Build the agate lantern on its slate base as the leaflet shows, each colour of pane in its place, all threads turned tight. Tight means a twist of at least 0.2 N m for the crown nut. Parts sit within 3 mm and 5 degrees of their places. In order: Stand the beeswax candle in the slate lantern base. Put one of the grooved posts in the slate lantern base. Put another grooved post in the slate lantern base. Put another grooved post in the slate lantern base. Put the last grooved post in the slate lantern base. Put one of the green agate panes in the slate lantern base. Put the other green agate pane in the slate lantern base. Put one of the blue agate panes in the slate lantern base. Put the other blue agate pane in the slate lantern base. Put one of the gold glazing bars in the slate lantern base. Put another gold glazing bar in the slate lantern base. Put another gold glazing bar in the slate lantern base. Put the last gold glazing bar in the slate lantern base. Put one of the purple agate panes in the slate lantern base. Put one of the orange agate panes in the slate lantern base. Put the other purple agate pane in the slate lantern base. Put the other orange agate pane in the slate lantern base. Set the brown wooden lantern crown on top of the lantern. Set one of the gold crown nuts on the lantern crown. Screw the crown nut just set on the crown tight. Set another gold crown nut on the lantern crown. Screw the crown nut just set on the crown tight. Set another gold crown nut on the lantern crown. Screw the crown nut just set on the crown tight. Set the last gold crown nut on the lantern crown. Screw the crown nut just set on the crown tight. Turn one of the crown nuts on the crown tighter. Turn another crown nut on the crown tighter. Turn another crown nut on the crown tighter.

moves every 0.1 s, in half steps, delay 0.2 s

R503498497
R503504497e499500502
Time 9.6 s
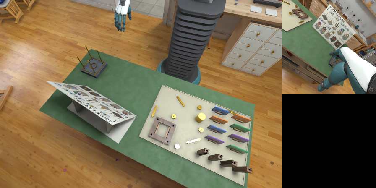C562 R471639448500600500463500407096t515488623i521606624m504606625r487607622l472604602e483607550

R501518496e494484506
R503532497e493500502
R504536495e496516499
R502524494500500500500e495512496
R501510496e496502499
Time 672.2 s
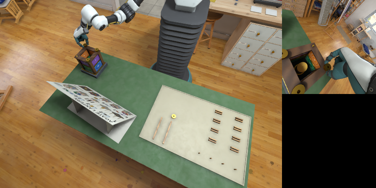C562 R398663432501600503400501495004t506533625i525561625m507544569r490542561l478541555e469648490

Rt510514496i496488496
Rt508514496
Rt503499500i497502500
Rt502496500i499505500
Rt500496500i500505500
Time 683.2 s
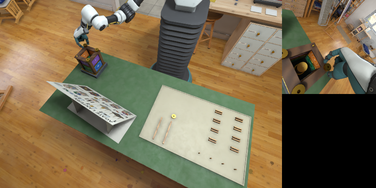C562 R399663432501600503400501495004t501534624i531562625m507544569r490542561l478541555e469648490

Rt511508499i495491497
Rt512508498i495491496
Rt512508498i494491496
Rt512509497i493491496
Rt513510496i493490496
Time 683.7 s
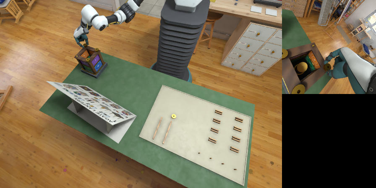C562 R399663432501600502400501495002t504535625i527560625m507544569r490542561l478541555e469648490

Ri494489496
Rt511513496i495488496
Rt509514496
Rt504500500i498501500
Rt502497500i499504500
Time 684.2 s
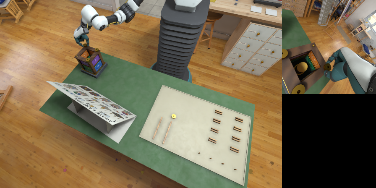C562 R398663432501600502400501495009t514530625i517564625m507544569r490542561l478541555e469648490

Rt501496500i500505500
Rt496497500i503503500
Rt489500500i509500500
Rt484504500i514495500
Rt486507499i514493499
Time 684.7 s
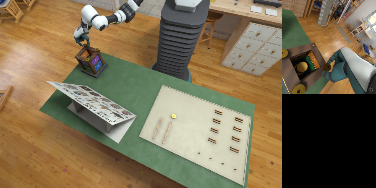C562 R399663432501600503400501495015t517527625i516569625m507544569r490542561l478541555e469648490

Rt493508499i507492499
Rt503511499i499490498
Rt509513499i494488497
Rt511509500i493490498
Rt511508499
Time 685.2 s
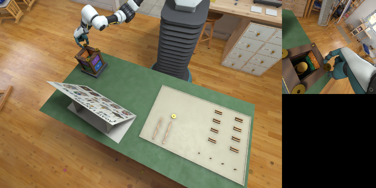C562 R399663432501600503400501495002t501535624i530560624m507544569r490542561l478541555e469648490

Ri494491497
Rt511508498i494491496
Rt512509497i494491496
Rt512510497i494490496
Rt512511496i494489496
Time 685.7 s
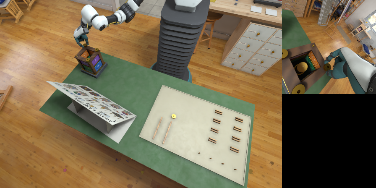C562 R399663432501600502400501495004t505534625i526561626m507544569r490542561l478541555e469648490

Rt511513496i495488496
Rt510514496
Rt505500500i497500500
Rt503498499i498503499
Rt502496499i498505499
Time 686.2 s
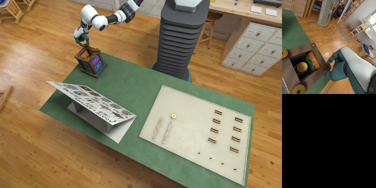C562 R398663432501600503400501495009t515530625i517564626m507544569r490542561l478541555e469648490

Rt499497499i501503499
Rt493498500i507501500
Rt486502500i513497500
Rt484506500i514494500
Rt489508500i509493500
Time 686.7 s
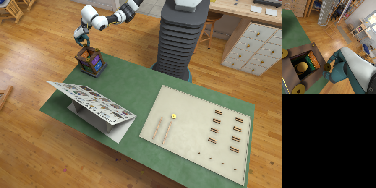C562 R399663432501600503400501495015t516526624i517569625m507544569r490542561l478541555e469648490

Rt499510500i502491499
Rt507513499i496488498
Rt510513499i493487497
Rt510508499i494491497
Rt510508499
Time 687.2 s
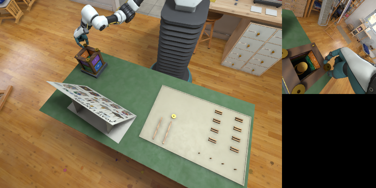C562 R399663432501600503400501495001t502536625i530559625m507544569r490542561l478541555e469648490

Rt511508498i494491496
Rt512508497i494491496
Rt513509497i493491496
Rt513510496i494490496
Rt512512496i494489496
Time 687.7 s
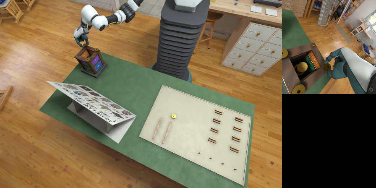C562 R399663432501600502400501495004t505534625i525561625m507544569r490542561l478541555e469648490

Rt510513496i496488496
Rt508514496
Rt503499500i498501500
Rt502496500i499504500
Rt500496500i499504500
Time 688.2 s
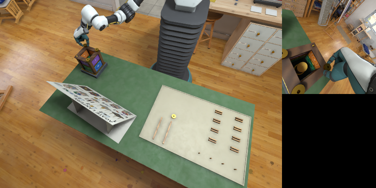C562 R398663432501600503400501495009t516530625i516564625m507544569r490542561l478541555e469648490

Rt495497500i504503500
R502498501t488501500i510499500
Rt484505500i515495500
Rt486507500i513493500
Rt495509499i505492499
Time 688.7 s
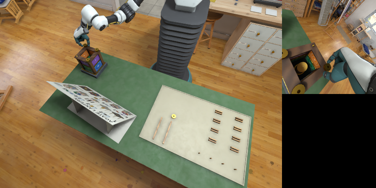C562 R399663432501600503400501495015t512526625i519569625m507544569r490542561l478541555e469648490

Rt504512499i497489498
Rt510514498i493487497
Rt512508499i494491497
hold
Rt512508498i495491496
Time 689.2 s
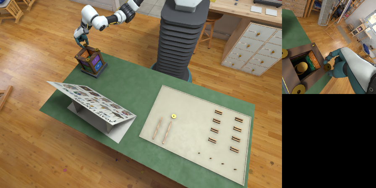C562 R398664432501600503400501495001t502536625i529559625m507544569r490542561l478541555e469648490

Ri494491496
Rt512509497i494491496
Rt512510496i493491496
Rt513512496i494490496
Ri495489496
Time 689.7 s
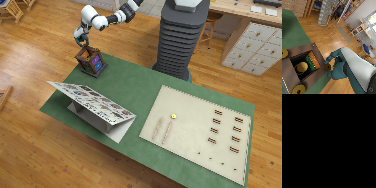C562 R398664432501600502400501495005t506533625i524562625m507544569r490542561l478541555e469648490

Rt509514496
Rt504500500i497501500
Rt503497499i498503500
Rt502496499i498505500
Rt498497500i502503500
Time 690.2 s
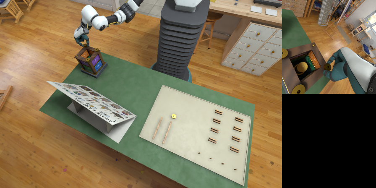C562 R398664432501600503400501495009t516530625i516565625m507544569r490542561l478541555e469648490

Rt491499500i508501500
Rt485503500i513496500
Rt485507500i514493500
Rt491508500i508492500
Rt501511500i501491499
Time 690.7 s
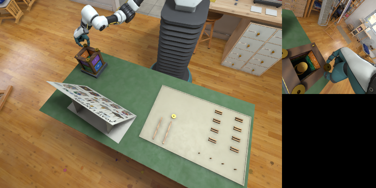C562 R398664432501600503400501495014t509527625i523568625m507544569r490542561l478541555e469648490

Rt508513499i495488497
Rt510513498i493488496
Rt511508499i494491497
hold
Rt512508498i495492496
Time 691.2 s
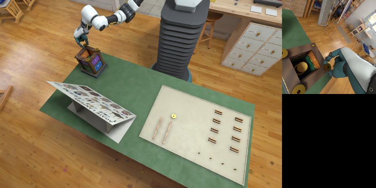C562 R398664432501600503400501495001t503536625i529559625m507544569r490542561l478541555e469648490

Rt512509497i494491496
Rt513509497i493491496
Rt513511496i493490496
Rt512512496i494489496
Rt510514496
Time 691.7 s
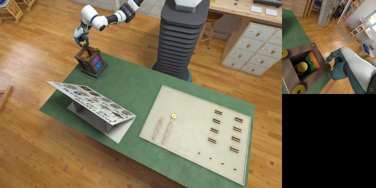C562 R398664432501600502400501495006t507532625i523562625m507544569r490542561l478541555e469648490

Rt508514496
Rt503499500i498502500
Rt502496499i498505500
Rt500496500i499505500
Rt494498500i505503500
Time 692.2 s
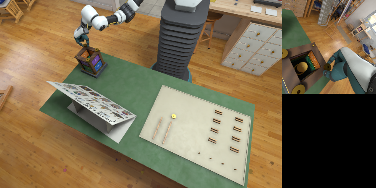C562 R398664432501600503400501495010t517530625i516565625m507544569r490542561l478541555e469648490

Rt487502500i512498500
Rt484506500i515494500
Rt488508500i511492500
Rt497509499i503491499
Rt506512499i496489498
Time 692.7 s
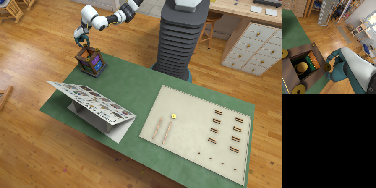C562 R398664432501600503400501495012t506528625i526567625m507544569r490542561l478541555e469648490

Rt510513498i493487496
Rt511508499i494491497
Rt511508499
Rt511508498
Rt512509497i495491496
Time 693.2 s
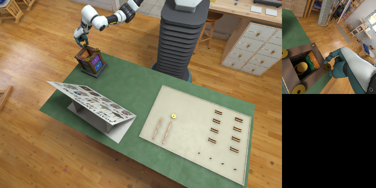C562 R398664432501600503400501495001t503536625i528559625m507544569r490542561l478541555e469648490

Rt513509497i494491496
Rt513510497i493491496
Rt512512496i493490496
Rt511513496
Ri497488496
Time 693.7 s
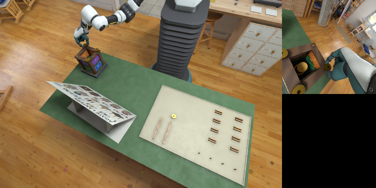C562 R398664432501600502400501495007t509531625i522563625m507544569r490542561l478541555e469648490

Rt504500500i497501500
Rt502497500i498504500
Rt501496500i499505500
Rt497497500i503503500
Rt490500500i510500500
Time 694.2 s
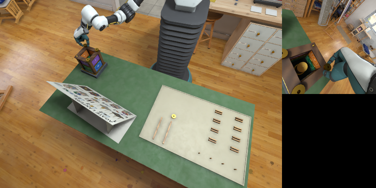C562 R398664432501600503400501495011t517529625i515566625m507544569r490542561l478541555e469648490

Rt485504500i515496500
Rt485507500i513493500
Rt493509499i506492499
Rt502511499i498490498
Rt509513498i494487497
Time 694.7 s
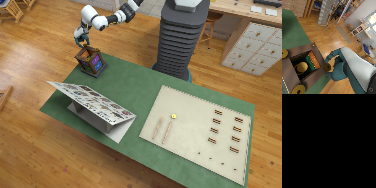C562 R398664432501600503400501495011t503529625i529566625m507544569r490542561l478541555e469648490

Rt512509499
Rt511508499i495491497
Rt511508499i494491497
Rt511508498
Rt512509497i493491496
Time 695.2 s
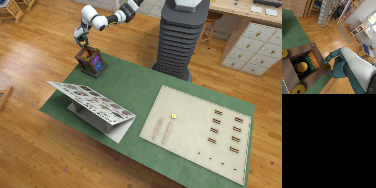C562 R398663432501600503400501495001t504535625i528559625m507544569r490542561l478541555e469648490

Rt513510496
Rt513511496i494490496
Rt512513496i495489496
Ri496488496
Rt505501500i496501500
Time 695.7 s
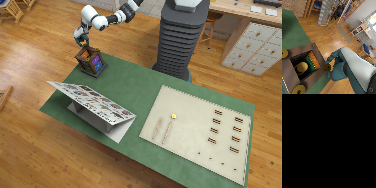C562 R398664431501600502400501495008t510531625i521563626m507544569r490542561l478541555e469648490

Rt503498500i498503500
Rt502496500i499505500
Rt499497499i501503499
Rt492498499i506501499
Rt486503500i512497500
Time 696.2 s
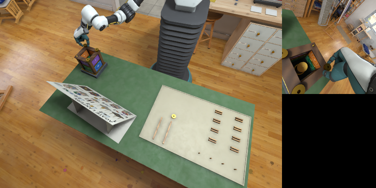C562 R399664432501600503400501495012t518528625i515567626m507544569r490542561l478541555e469648490

Rt484506500i514494500
Rt490508500i510493500
Rt499510499i502491499
Rt507512499i496489498
Rt510513498i494487496
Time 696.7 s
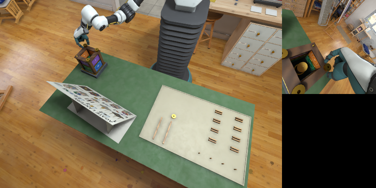C562 R398664432501600503400501495008t501531625i530563625m507544569r490542561l478541555e469648490

Rt511508499i495491497
Ri494492497
Rt511508499
Rt511509497i493492496
Rt512510497i493491496
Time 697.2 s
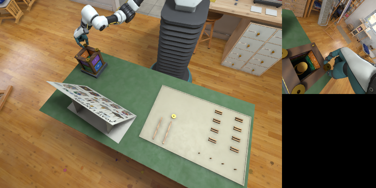C562 R398664432501600503400501495002t504535625i528559625m507544569r490542561l478541555e469648490

Rt513511496i493490496
Rt513512496i495489496
Ri496488496
Rt509514496
Rt504500500i498501500
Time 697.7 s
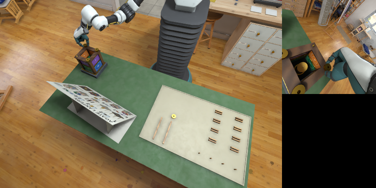C562 R398664432501600502400501495008t512530625i519564625m507544569r490542561l478541555e469648490

Rt502496499i499505500
hold
Rt495497500i504503500
Rt488501500i511499500
Rt484505500i515495500
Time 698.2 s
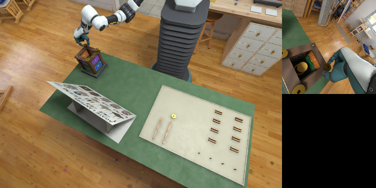C562 R398664432501600503400501495014t518527624i515568625m507544569r490542561l478541555e469648490

Rt486507500i513493500
Rt495509500i505492499
Rt504511499i498489498
Rt510514499i493487497
Rt511509499i494490497
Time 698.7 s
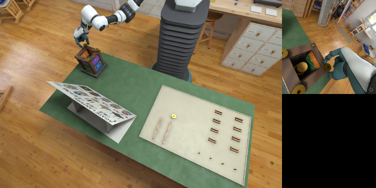C562 R398664432501600503400501495006t500532625i531562625m507544569r490542561l478541555e469648490

Rt511508499i494491497
Rt511508498
Rt512509497i494492496
Rt512510497i493491496
Rt512510497i493491496
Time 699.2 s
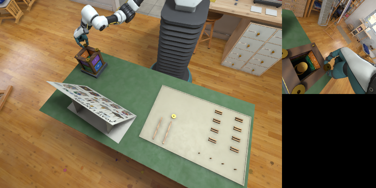C562 R398663432501600502400501495003t504534625i527560625m507544569r490542561l478541555e469648490

Rt512512496i494490496
Rt511513496i495489496
Rt510514495
Rt505500500i497501500
Rt503497500i499503500
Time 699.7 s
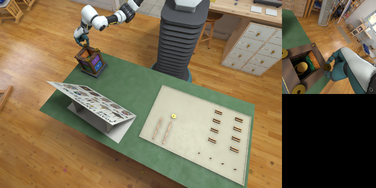C562 R398664432501600503400501495009t513530625i518564625m507544569r490542561l478541555e469648490

Rt501496500i499505500
Rt498497500i502503500
Rt491499500i508501500
Rt485504500i513496500
Rt484507500i514493500
